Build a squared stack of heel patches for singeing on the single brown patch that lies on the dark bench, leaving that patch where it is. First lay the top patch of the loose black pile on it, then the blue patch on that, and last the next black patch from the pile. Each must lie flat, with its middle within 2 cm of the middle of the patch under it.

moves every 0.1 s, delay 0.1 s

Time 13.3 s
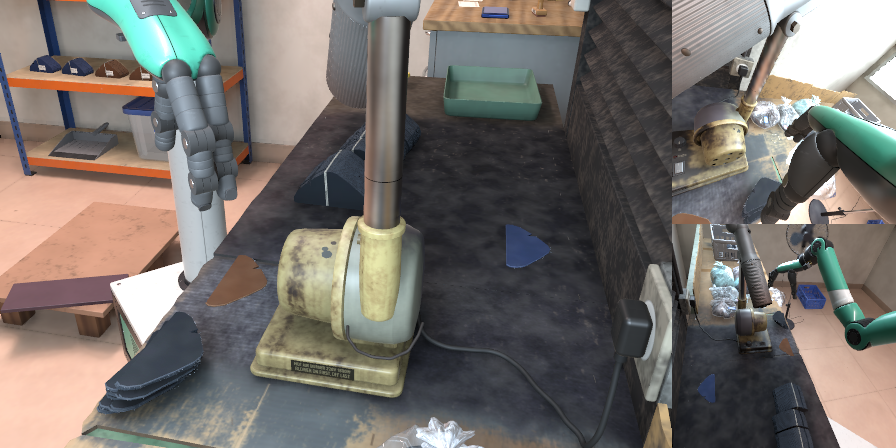C529 R467563395500600500553500415119t521486652i530630654m506630655

hold
R499504499500498500500t500506501i500494501m500494500
R498510498500495500500t500511501i500489501m500488500
R496517496500491500500t500511501i500487500m500488500
R495523495500487499500t500512500i500489500m500488500
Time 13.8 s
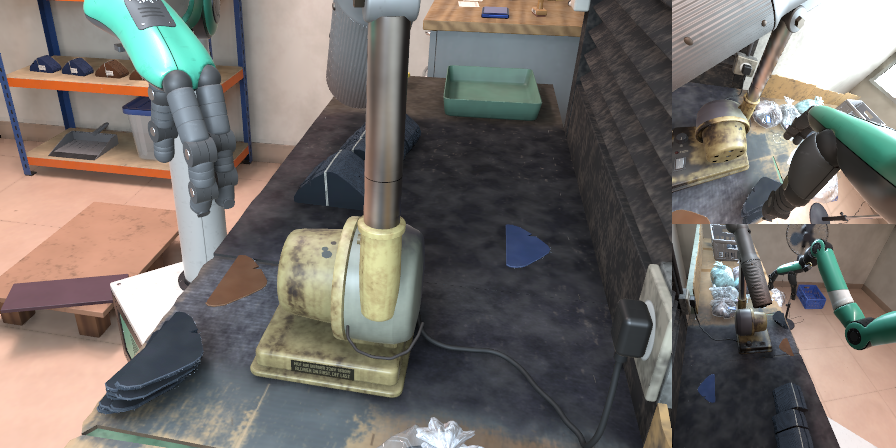C529 R467566394500600500558500418105t522495653i530620655m506621654

R494528493499485499500t500512500i500489500m500488500
R493531493499484500500t500504500i500497500m500499500
R492533493500483500500t500512500i500491500m500496500
R492533493500482499500t500501500i500500499m500499500
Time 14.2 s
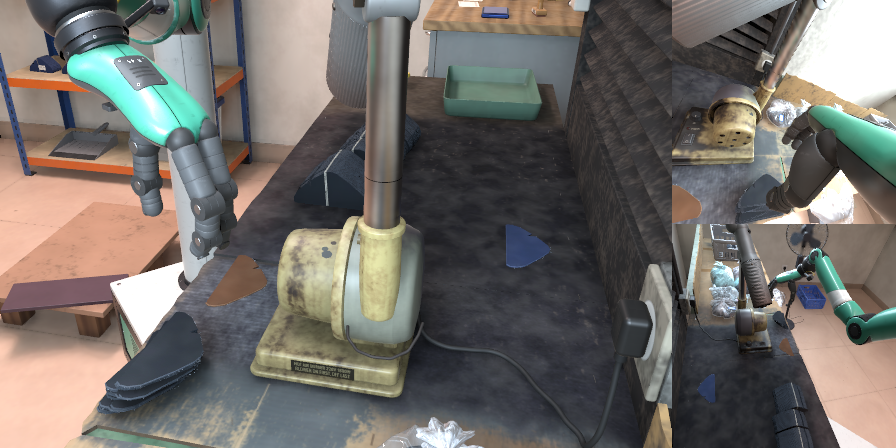C529 R464579391500600500575500434084t522506653i530609655m506612655

R492533493499483499500t500509500i500494500m500495500
R493533492499483499500t500498500i500501500
R493532492499484499500
R494532493499486500500
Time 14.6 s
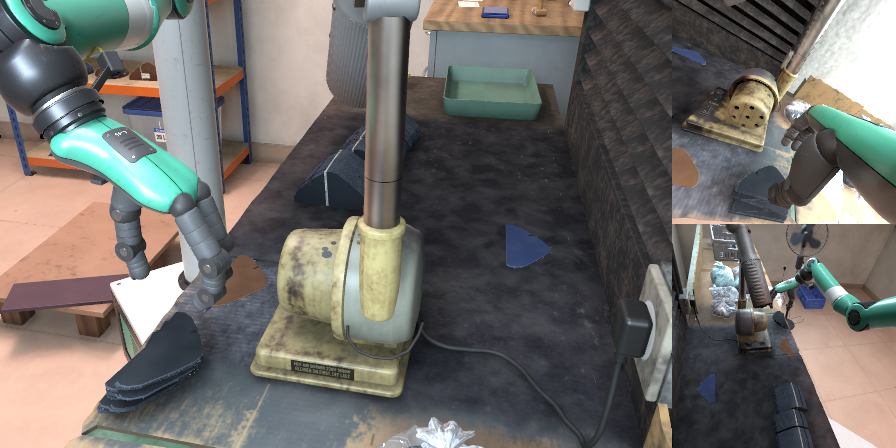C529 R461594388502600500590498457074t521512653i530605655m506607655

R496529496499490500500i500501500
R498524499500495500500
R499515500500498500500
R500507500
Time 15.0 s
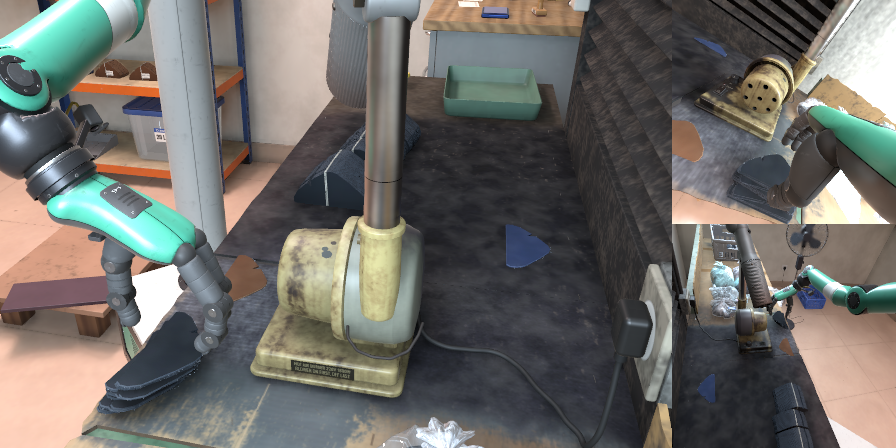C529 R459606386502600500595498469077t521510653i530606655m506607655

hold
R500500501
hold
hold
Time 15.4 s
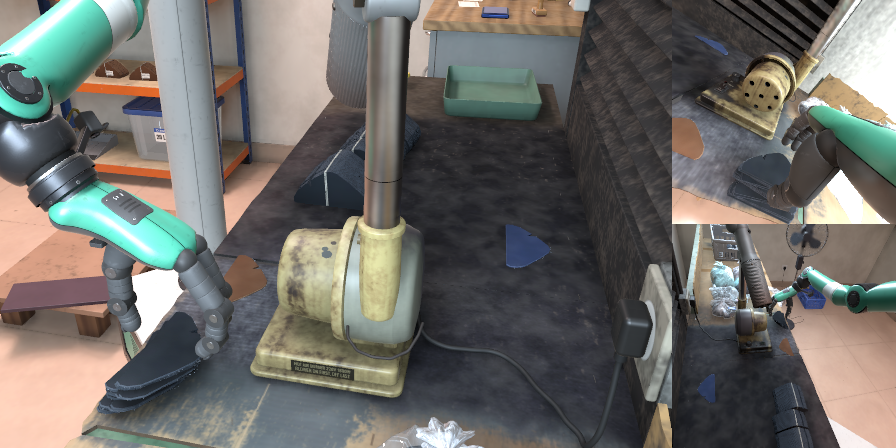C529 R459606386502600500595498469077t521510653i530606655m506607655

R500504499
R500511499
R500514500
R500511500
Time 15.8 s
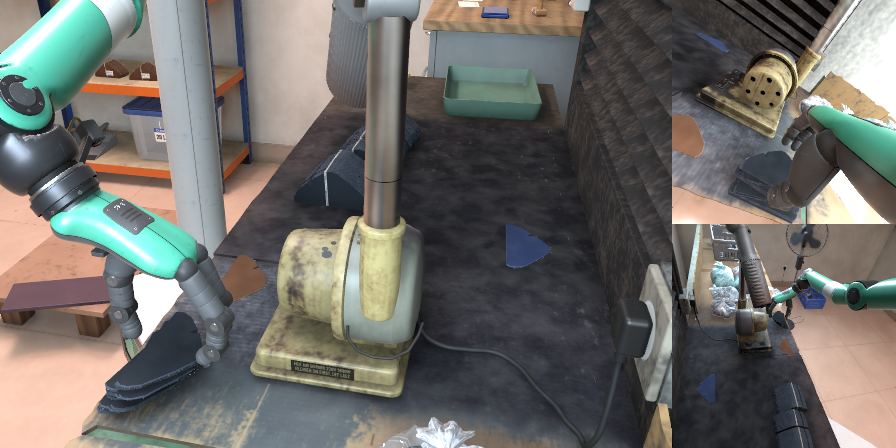C529 R459610386502600500595498469077t521509653i530606655m506607655

R500506499
hold
hold
Ri500499500
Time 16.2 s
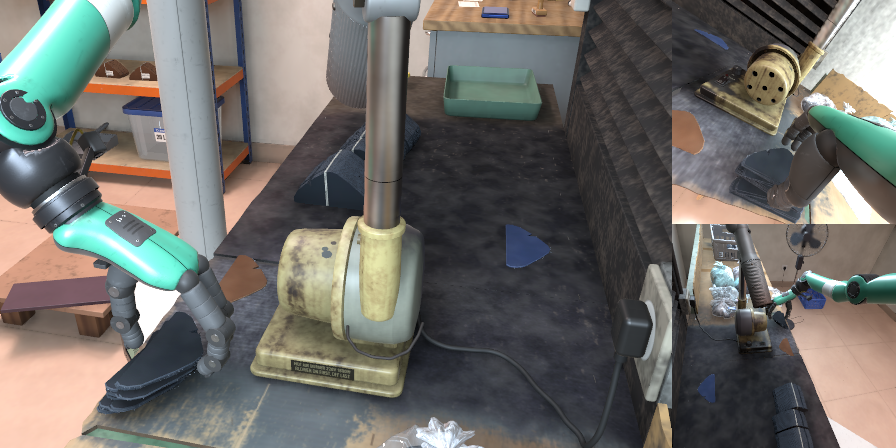C529 R459612386502600500595498469077t521509653i530606655m506607655

Rt500505500i500494500m500494500
Rt500511500i500488500m500488500
Rt500511500m500489500
Rt500503500i500495500m500495500
Rt500499500i500499500m500501500
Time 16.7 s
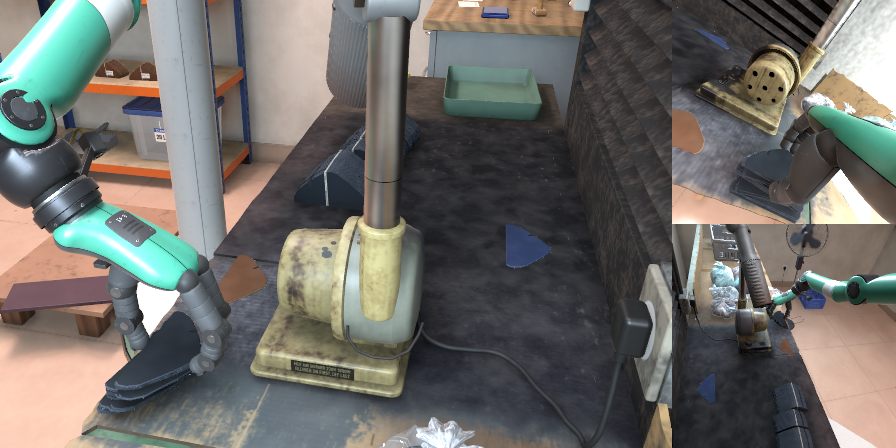C529 R459612386502600500595498469059t521517654i530597655m506597655

Rt500502500i500498500m500500499
Ri500499500
Rt500504500i500497500m500498500
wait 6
R500498500
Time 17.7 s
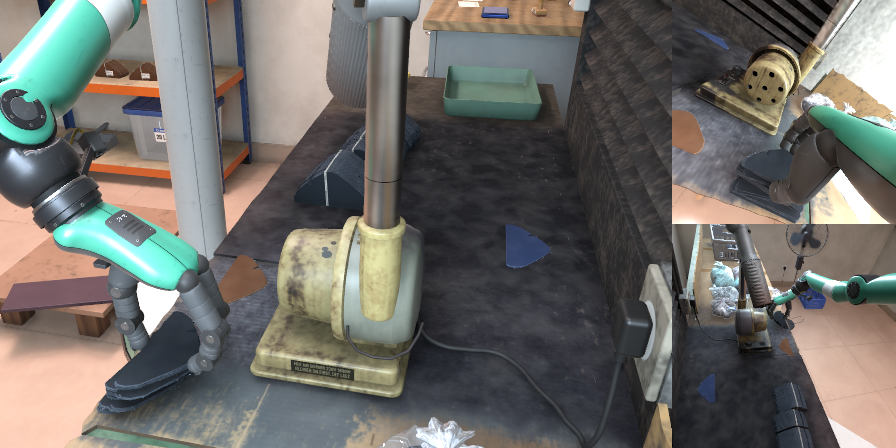C529 R459612386502600500595498469058t521517654i530596655m506596655

R500495500
R500492500
R500489500
R501491501
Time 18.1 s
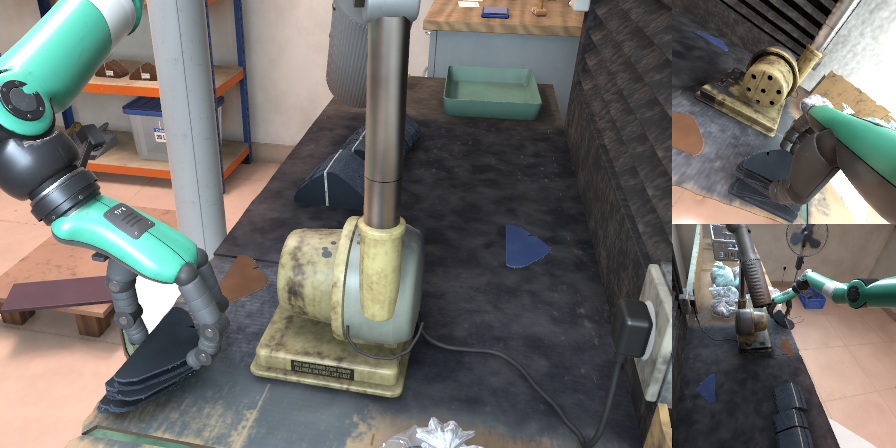C529 R459609386502600499595498469058t521517654i530596655m506596655

R501496500
hold
hold
R500499501
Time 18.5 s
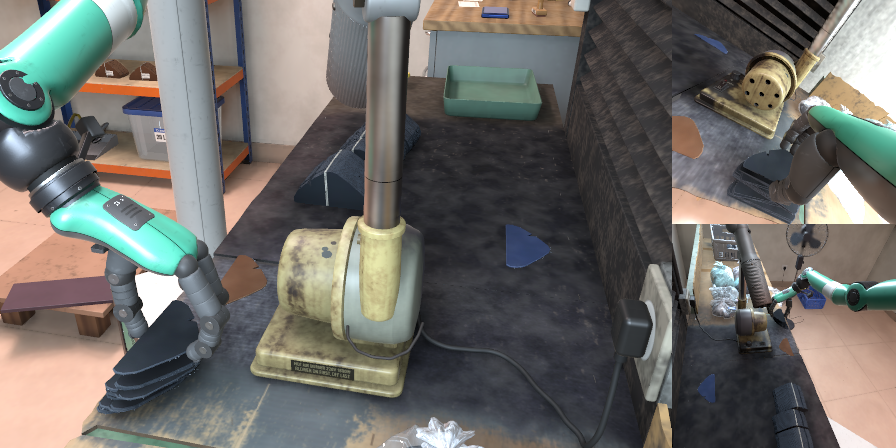C529 R460608386502600500595498469058t521517654i530596655m506596655

R501494507
R503490515499500500500
R506493527498499501500
R509497537498499501500
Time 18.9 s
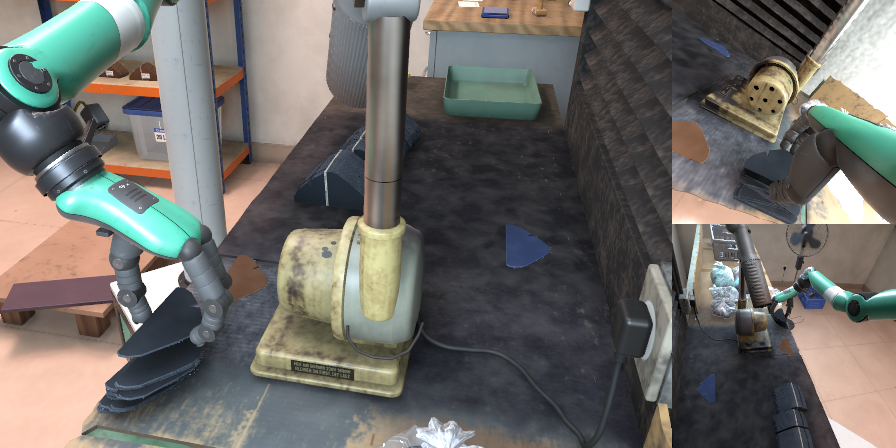C529 R460605390502600498595498469058t521517654i530596655m506596655

R512501545498498501500
R512505548498498501500
R512509549498498500500
R513511548498498500500
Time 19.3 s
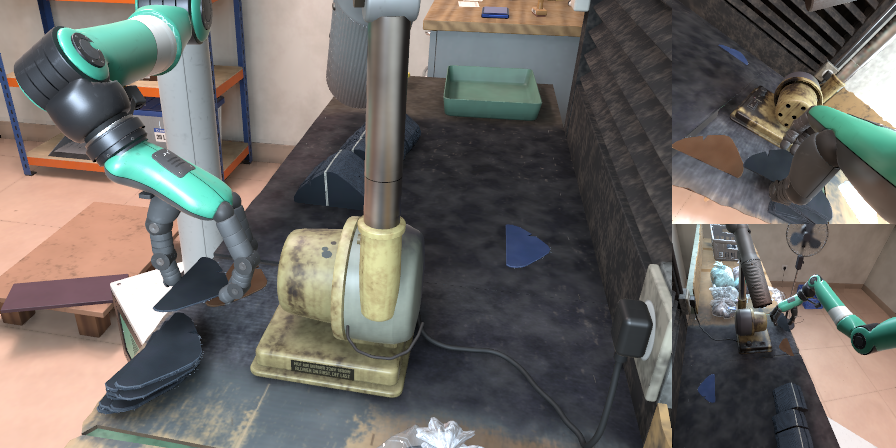C529 R465606410500600494596498471058t521517654i530596655m506596655

R513515546498498501500
R512518543498498501500
R510520535
R507521525
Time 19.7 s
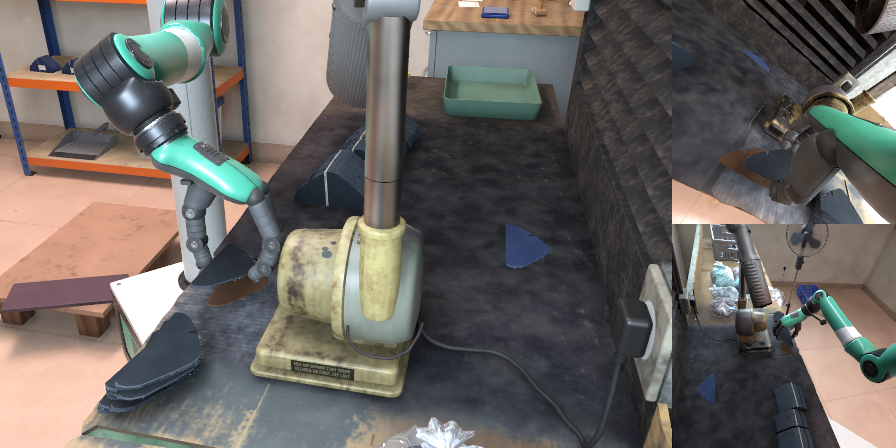C529 R470612429499599490597498474058t521517654i530596655m506596655

R504518514500500500500
R502513506
R501507502
hold
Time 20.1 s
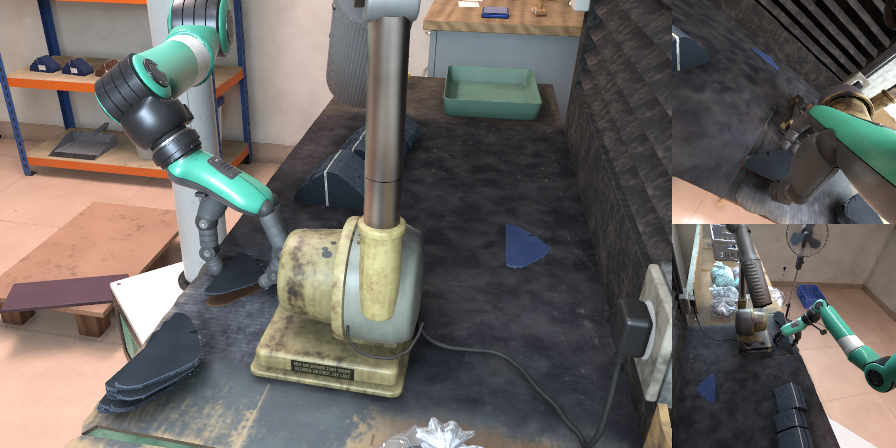C529 R472619434499599490597498474058t521517654i530596655m506596655

Rt501504499
hold
Rt501503500i500498500
Rt500501500i500499500
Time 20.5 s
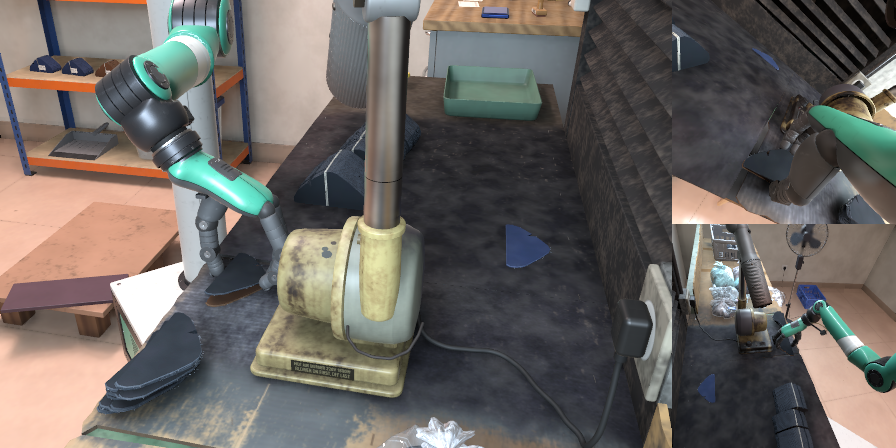C529 R472619434499599490597498474058t522517653i530596655m506596655

R500499500t499499501i500501500m500501500
R500498500t499498500m500502500
R500497500t500498500i500502500m500503500
R500492500t500498500i500503500m500503500
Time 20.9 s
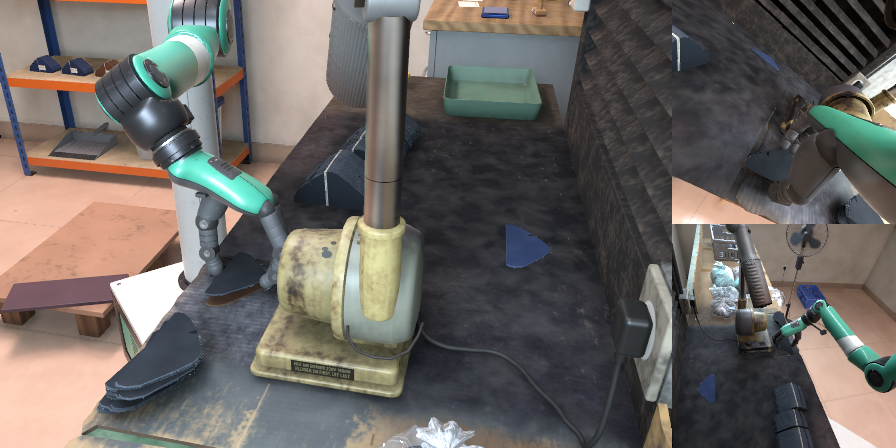C529 R472619434499599490597498474061t521515654i530597655m506597655

R502487501t500498500i500505500m500504500
R511486507t500499500
R522488514i500502500
R531492519501500500500
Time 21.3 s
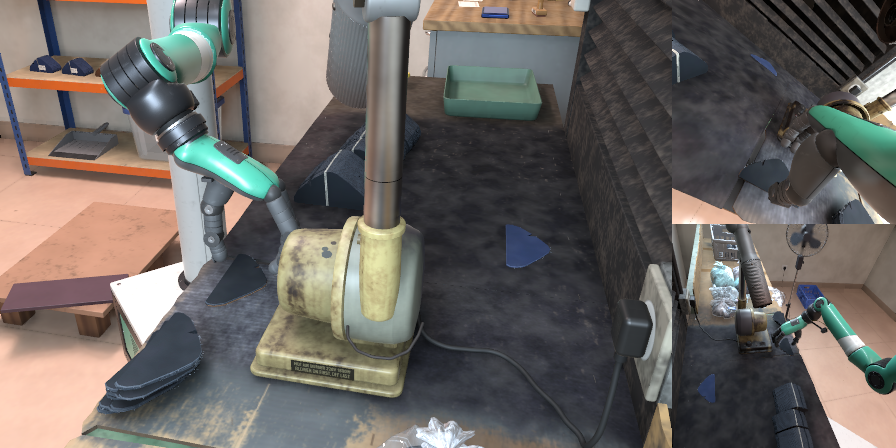C529 R475614436499599490597498474067t521514654i530602655m506601655

R535496521
R531498519501500499500t500501500
R523499515
R513499508
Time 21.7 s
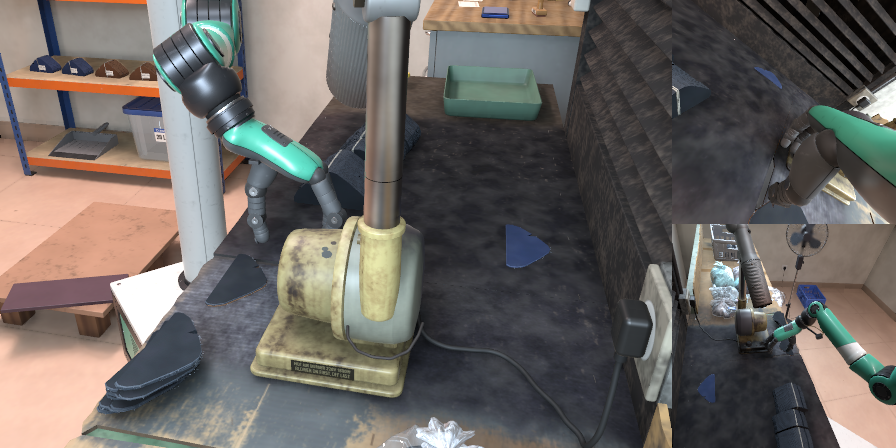C529 R489612445499600491596499474067t521514654i530602655m506601655

hold
hold
hold
Rt500499500i499501500m500499500
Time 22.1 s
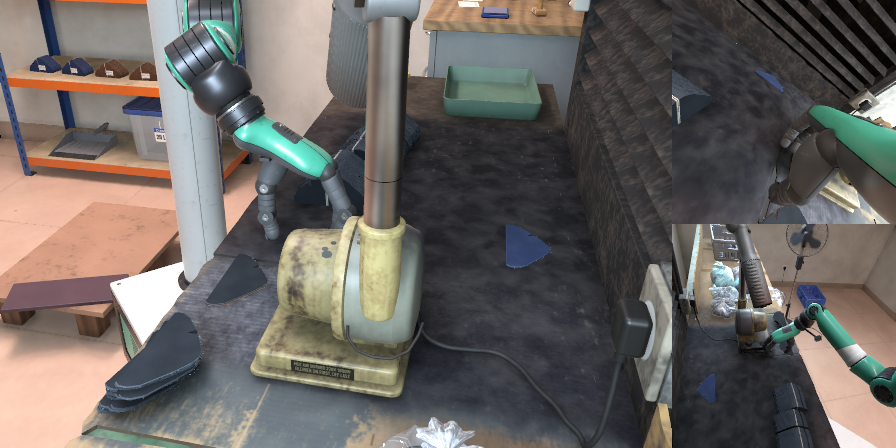C529 R491612446500600491596498474067t521514654i530602655m506602655

Rt500493501i498508501m500486494
Rt500483501i495518501m501464475
Rt501478499i494519499m502458453
Rt500480497i494516497m502472450
Ri497510497m501490472
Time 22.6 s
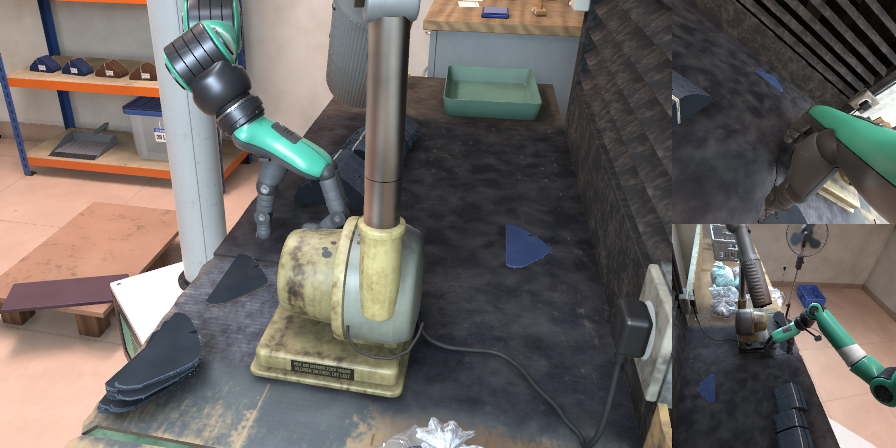C529 R491612446500600491596498474074t521498654i525620656m507564626

Rm501497491
Rm501500495
hold
R505501500t500505501i499495501
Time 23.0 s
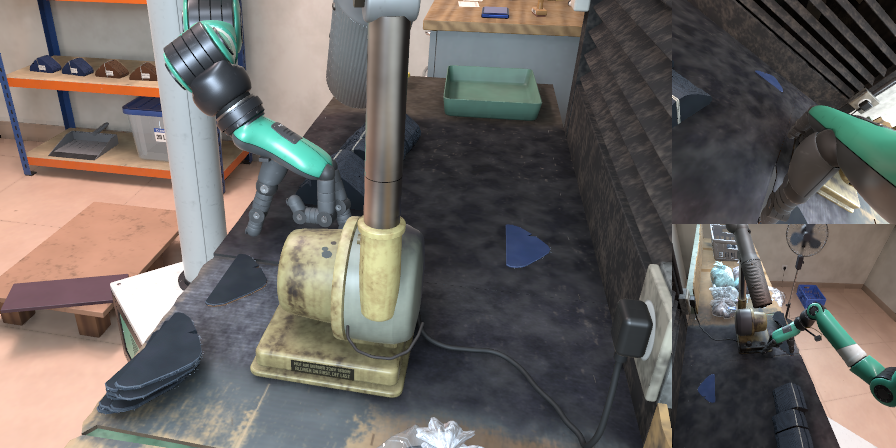C529 R491612446500600491596498474085t521486652i522629653m509554597

R513501501501500500500t500511502i499490502
R522501503t500514501i499488501
R530501504t500513500i500487500
R537501505501500499500t500510500i500489500
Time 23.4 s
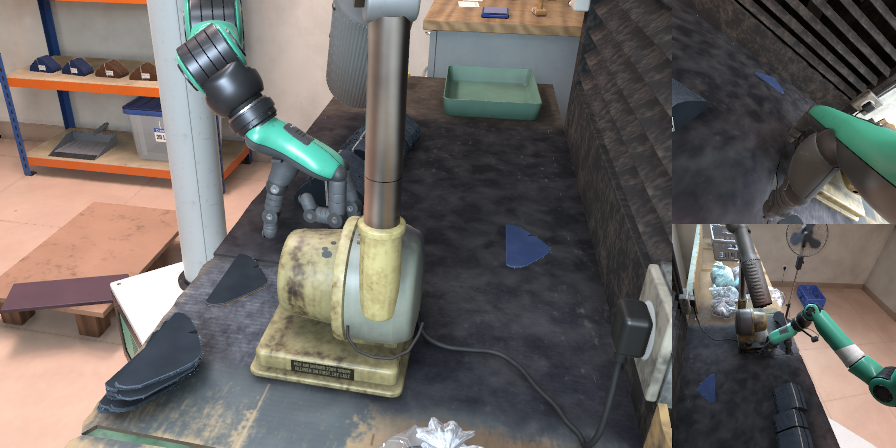C529 R496612447499600492596499474069t521497654i521619655m509554594

R542501505t500510499i500488497
R545502506501500499500t501511495i501488490
R546502506501500499500t502511489i501493493
R546502506501500499500t501507492i501496492
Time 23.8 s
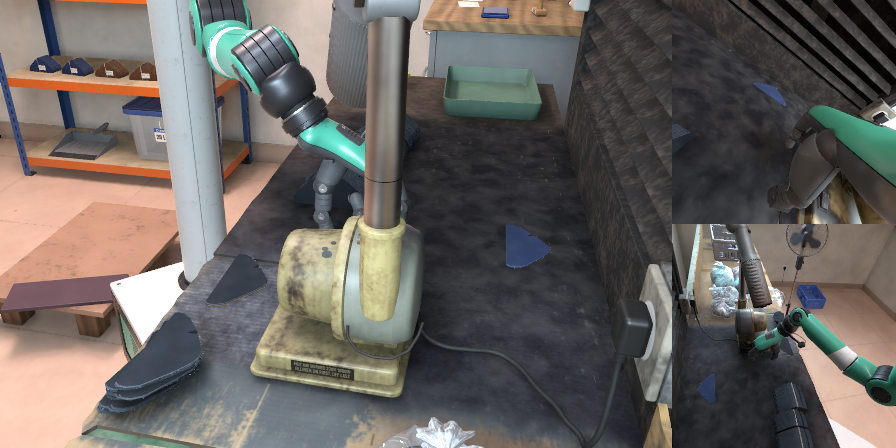C529 R514613449500600494596499474045t522512652i522601650m509554594

R546501505501500499500t499499499
R546501505501500499500t500501496
R546502506501500499500t500504496i500499501m500500498
R546502506502500499500t500502495i500500499m500500499
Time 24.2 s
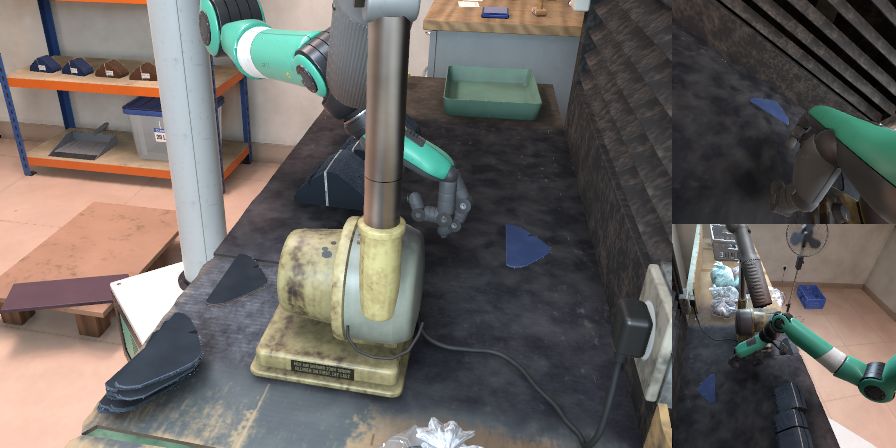C529 R535614451499600496596499473038t522517645i523597642m509554593

R546501505t500500498i500500499
R546501505501500498500
R545502506
R542503505501500499500
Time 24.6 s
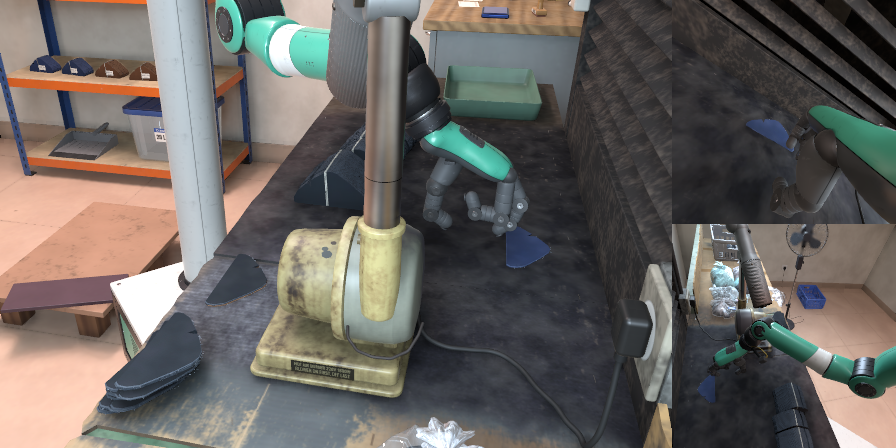C529 R555615454500600498596500473035t523520640i523597642m509554592

R537505504
R530508503
R521510503
R512508502
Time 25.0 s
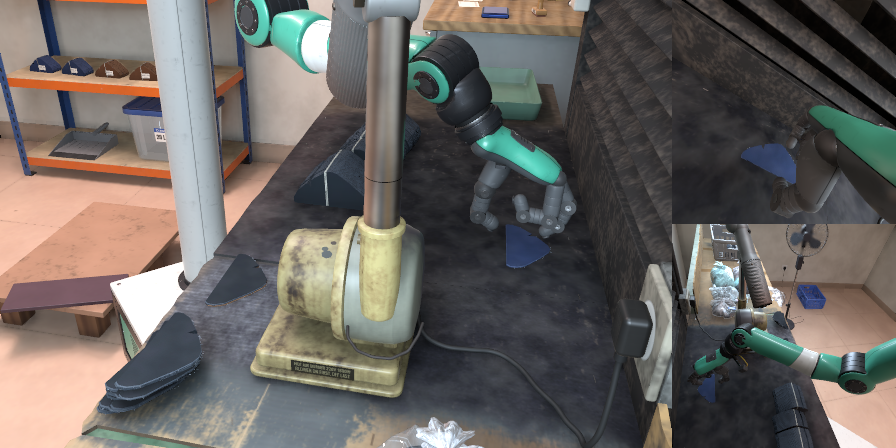C529 R571618456500600500596500473035t523520640i523597642m509554592

R504504500500501499500
hold
hold
hold
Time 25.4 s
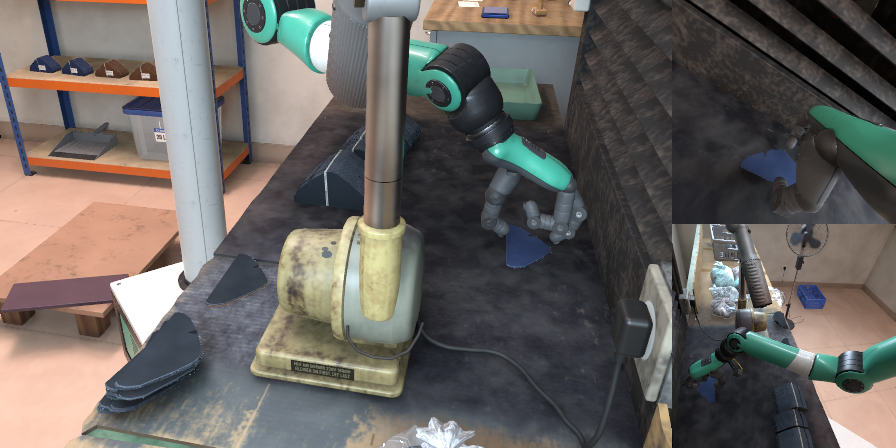C529 R574620457501600500596499473035t523520640i523597642m509554592

R500505500
R501510500
R501510500
R501506500
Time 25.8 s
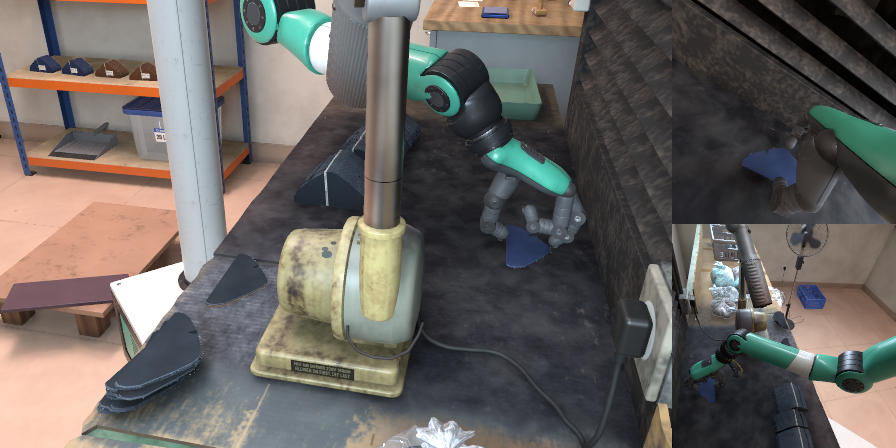C529 R574622457501600500596499473035t523520640i523597642m509554592

R500504500
Rt500500501
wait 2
R500505500t501505493i501496493
R500507500
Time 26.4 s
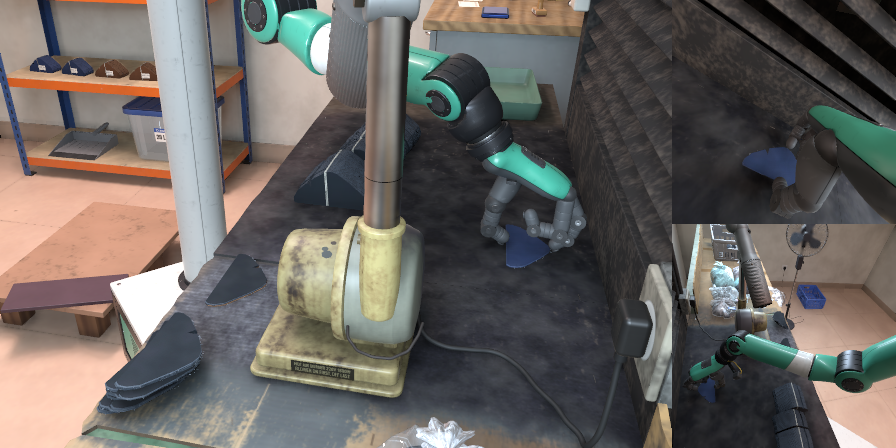C529 R575623457501600500596499473035t523519640i523596642m509554592

Rt500503498i500500501
Rt499502502i500496502m500500499
R499502501i500495502m500499496
Rt501504500i501495499
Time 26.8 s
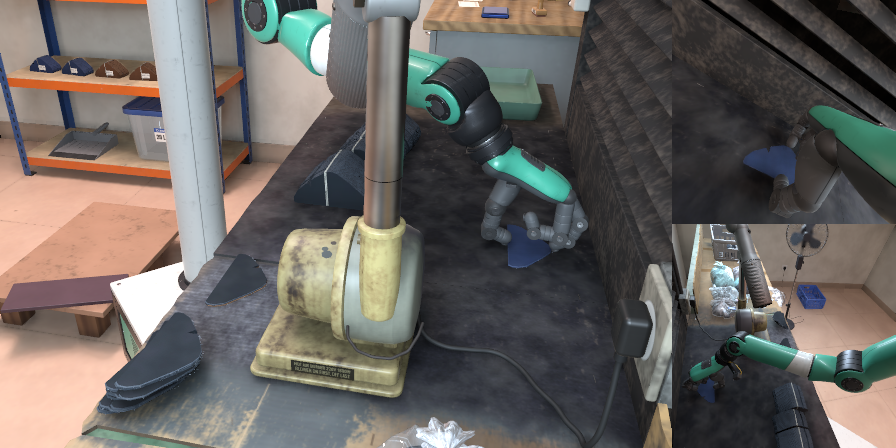C529 R575624456501600500596499473033t523522637i524595639m509554592

R499501501m500500496
R499497501m500500496
R499493501
R500490500t500504499m500500496
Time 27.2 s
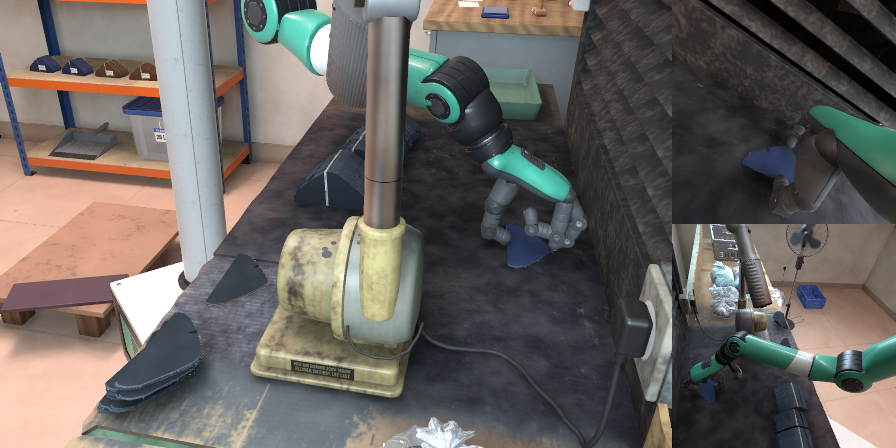C529 R575624457501600500596499473032t524522637i524595639m509554587

R500493499
R500497500m500501497
hold
hold
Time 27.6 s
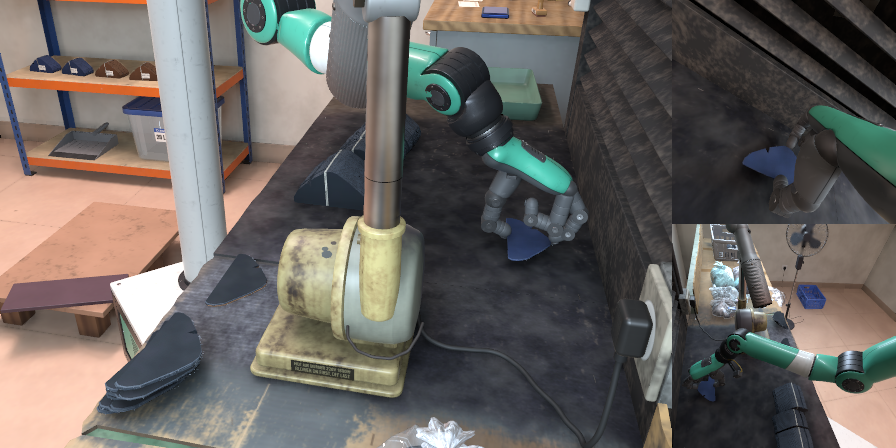C529 R575621457501600500596499473033t524522637i524595639m509554583

R493494499
R484488497
R471489496
R462493496
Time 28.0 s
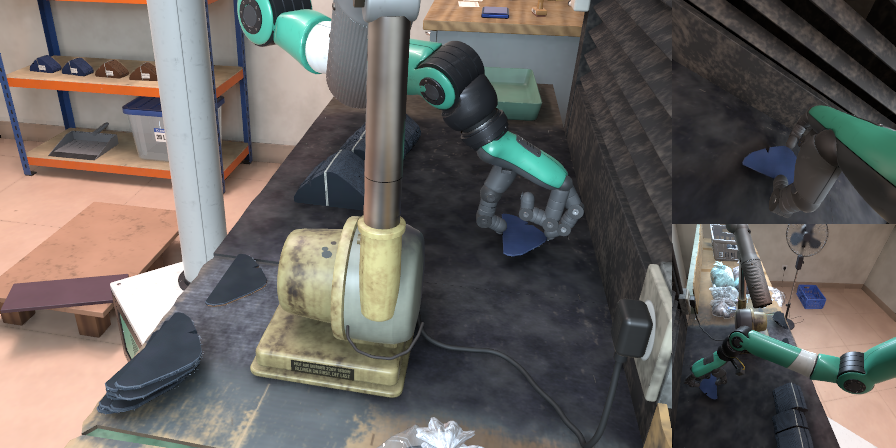C529 R571618456501600499596499473033t524522637i524595639m509555582

R454494495
R451494493500500501500
R450494493
R450493492500500501500
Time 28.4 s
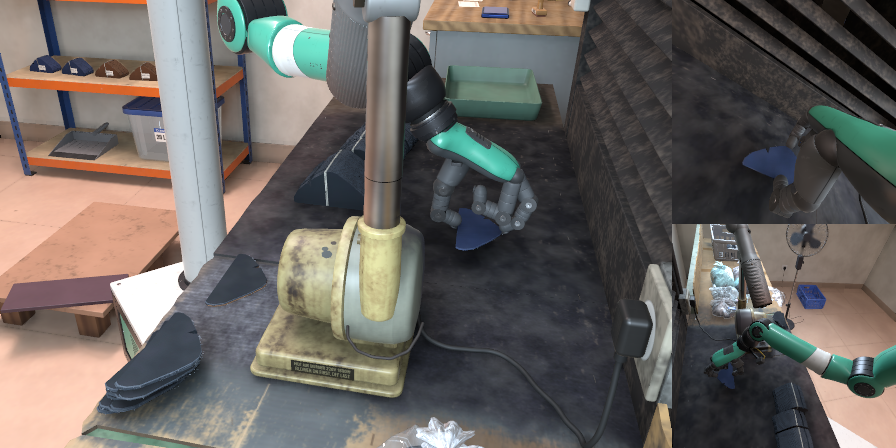C529 R552615454501600499596498473033t524522637i524595639m509555582

R449492490
R450491489
R450491489
R450491488
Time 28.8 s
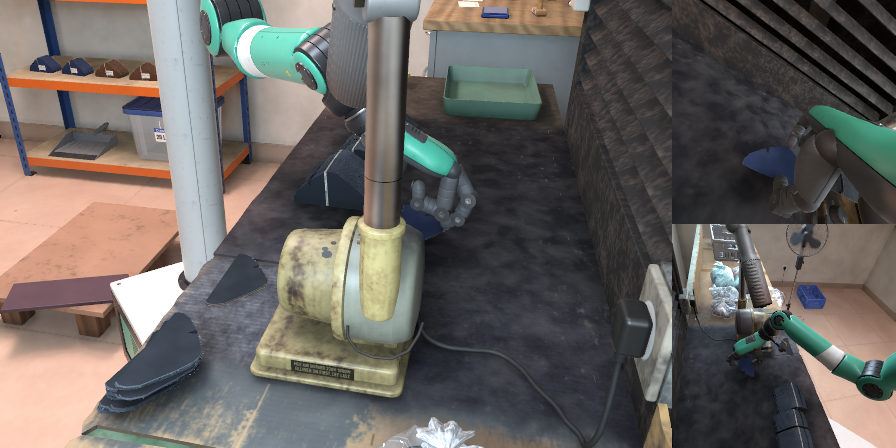C529 R531611450502600499596498473033t524522637i524595639m509555582

R450493487
R450495486
R450498486
R450501485
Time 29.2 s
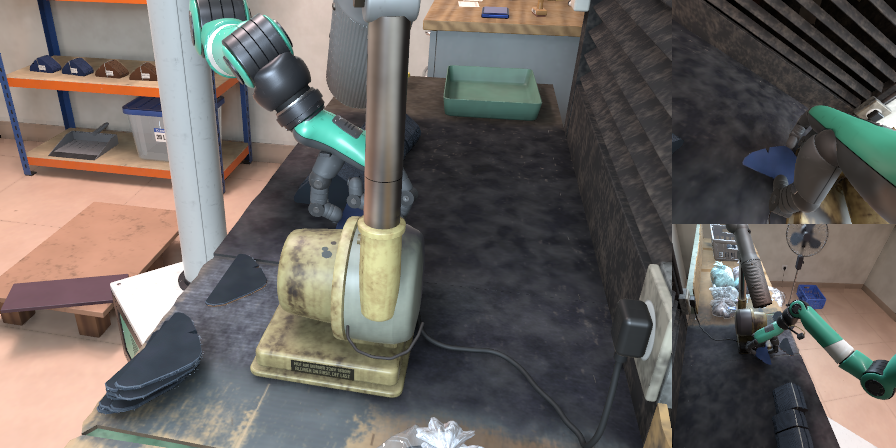C529 R509608444502600499596498473033t524522637i524595639m509555582

R451506485501500501500
R452509484
R453512484
R456515485
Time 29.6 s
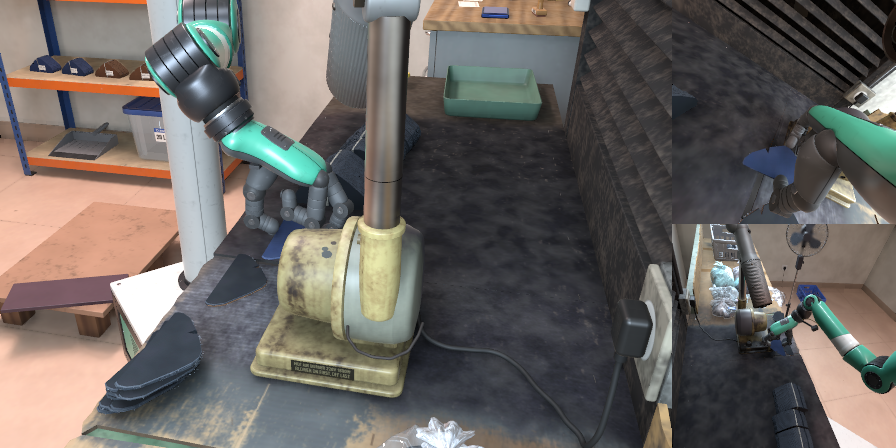C529 R487610438502600499596498473033t524522637i524595639m509555582

R467520489
R479524494
R490521497500500501500
R496515499
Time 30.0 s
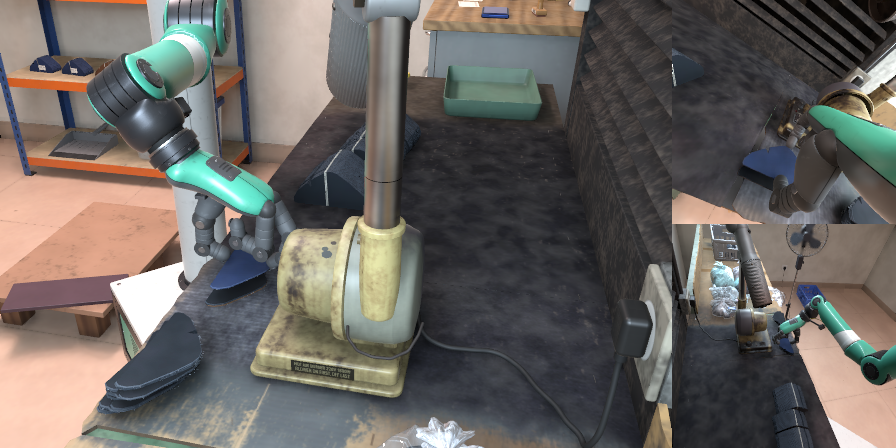C529 R472619433502600500596498473033t524522637i524595639m509555582

R499507500
R500502500
hold
hold
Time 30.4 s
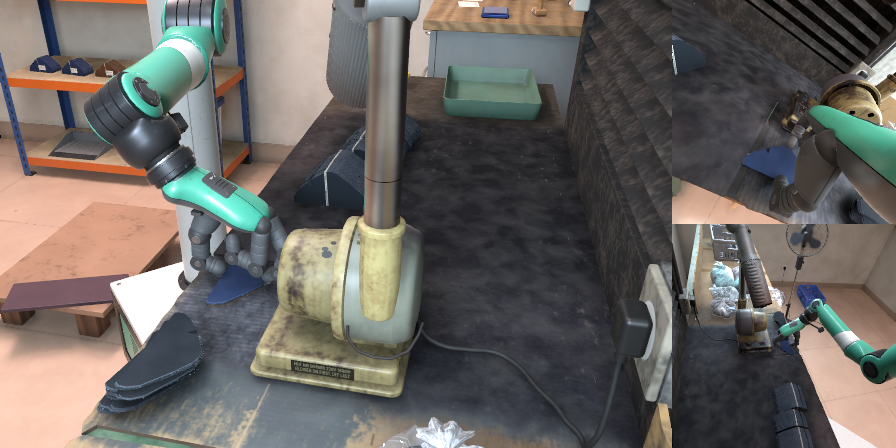C529 R471623433501600500596499473033t524522637i524595639m509555582

Rt500503499i500497499m500500499
R500499500t500501500i500499500
R500498500t500500501i500501501m500500501
R500498500t499499503i500502503m500500501
R500497500t499497504i499502504
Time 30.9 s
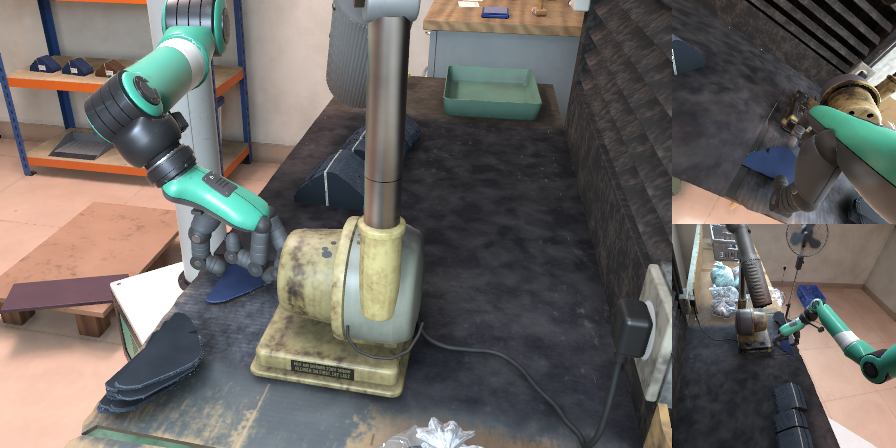C529 R471622433501600500596499473033t523521638i524595639m509555582

R500496500t499497505i499502505m500499505
R500493500m500500507
R499489499t500499502m500500507
R496485494m500500505
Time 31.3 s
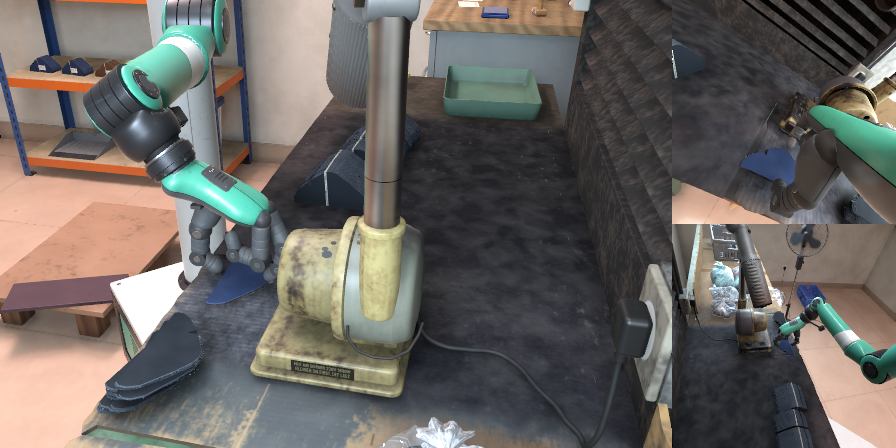C529 R471620433501600500596499473038t522518643i523598645m509554588

R493483488m500500504
R489483481
R487485477500501500500
R488487479
